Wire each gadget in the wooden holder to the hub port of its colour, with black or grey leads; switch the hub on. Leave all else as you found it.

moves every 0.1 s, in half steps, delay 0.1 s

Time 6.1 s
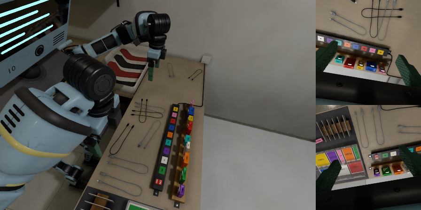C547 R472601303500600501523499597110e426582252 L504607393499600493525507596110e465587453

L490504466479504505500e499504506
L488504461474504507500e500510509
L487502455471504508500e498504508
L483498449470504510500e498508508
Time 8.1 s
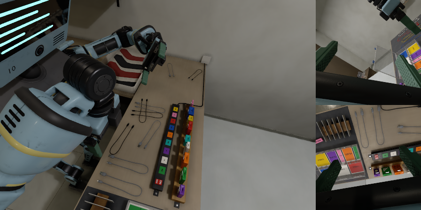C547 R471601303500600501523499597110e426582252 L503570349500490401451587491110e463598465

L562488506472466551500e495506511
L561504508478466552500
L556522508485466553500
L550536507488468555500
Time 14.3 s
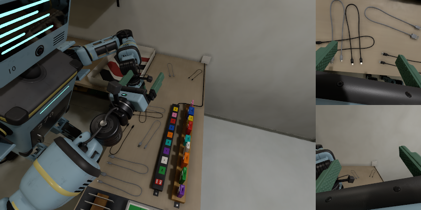C547 R501575344549481585583480448110e423600241 L490653389530595490466500406110e460603470

R567594442513542563500e494516490
R552612441508540564500e495518488
R535618444504538563500e494514490
R517632444501536565500e496516494
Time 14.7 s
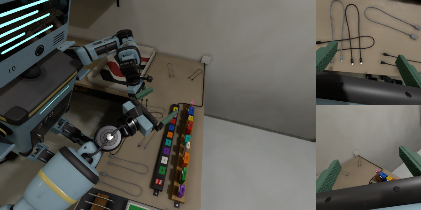C547 R515597331576505564562522425110e422604238 L491653389530595489466500406110e460604470

R498638445498532566500e495512493
R478640451494528566500e493508492
R459636453490524564500e493510492
R441630457490522564500e493512492
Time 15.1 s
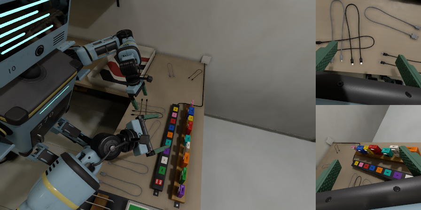C547 R513627319576546545526542413110e420607236 L491653389530595490466500406110e460604470

R430620461488518563500e495516493
R418608463486514563500
R410594466486510560500
R405580470486508555500
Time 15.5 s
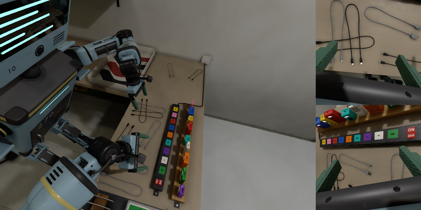C547 R497653311551580531495539408110e419610235 L491653389530595490466500406110e460604470

R402568473486506554500e496510496
R403554474487502552500e497516496
R407542476487500547500
R412532478489498544500
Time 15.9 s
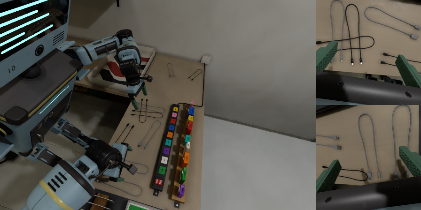C547 R476667305516596521479524405110e418613234 L490653389530595490466500406110e460604470

R417522478488498541500
R425516480490498538500
R435510483491496531500
R445504486493496528500
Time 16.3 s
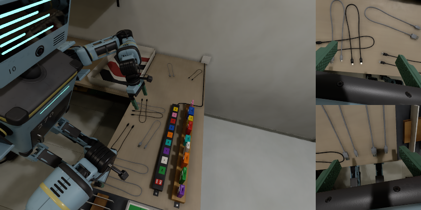C547 R458672300487598513476510403110e417614233 L490653389530595490466500406110e460604470

R453500487495496524500
R461500489495496520500
R470500492497498514500
R480500495497498510500
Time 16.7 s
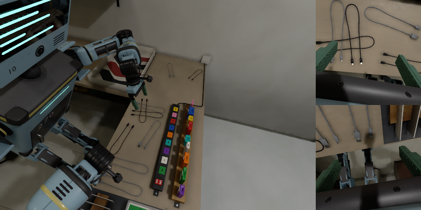C547 R448672297470595508478502402110e416614232 L490653389530595490466500406110e460604470

R487500496499498506500
hold
hold
hold
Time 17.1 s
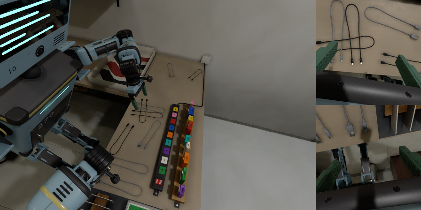C547 R446672297467594508479500402110e416615232 L490653389530595490466500406110e460604470

R503506499500502500460
R505514498500502500460
R510522498500504500460
R513530497500504500460
R513534496500504500460
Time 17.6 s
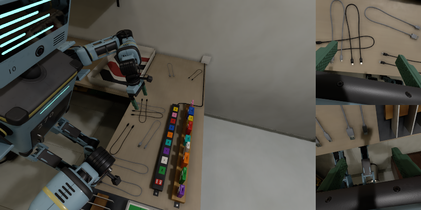C547 R447676296467594509476500403070e417617233 L490653389530595490466500406110e460604470

R513534496498504499460
R511536496500504500473
R513536496500506500500
R512534495
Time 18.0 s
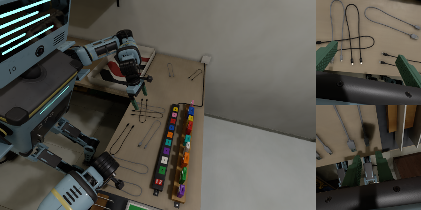C547 R450683295467594509473500404022e417621233 L490653389530595490466500406110e460604470

R511532496500504500500
R505528498
R503524499
R500520500
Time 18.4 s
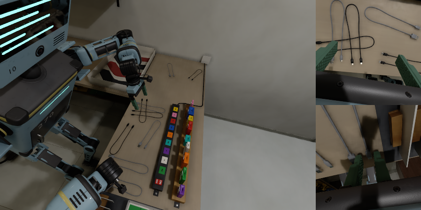C547 R452690295467594510471500404022e418624234 L490653389530595490466500406110e460604470

R500514500
hold
R500502500
hold
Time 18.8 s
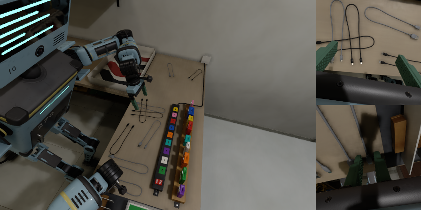C547 R452692295467594510471500404022e418625234 L490653389530595490466500406110e460604470

hold
hold
R500500500498500499479
hold
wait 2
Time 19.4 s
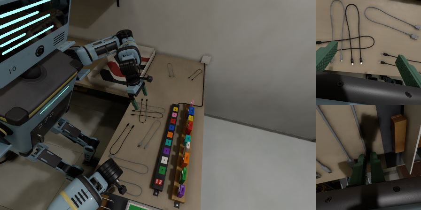C547 R452692295467594509471500404009e418625234 L490653389530595490466500406110e460604470

hold
R500494500
R500484500
R506466501500502500500e504478502
R515450505501506498500e505470503
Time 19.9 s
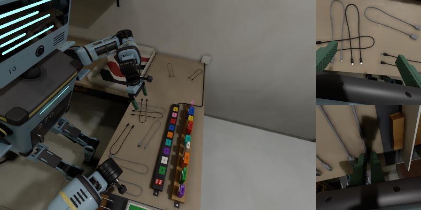C547 R452688295467594510470500404009e418623234 L490653389530595490466500406110e460604470

R530434511497512496500e513466509
R543424517496516494500e518464513
R553418520496520494500e523460521
R559414521496522494500e524460523
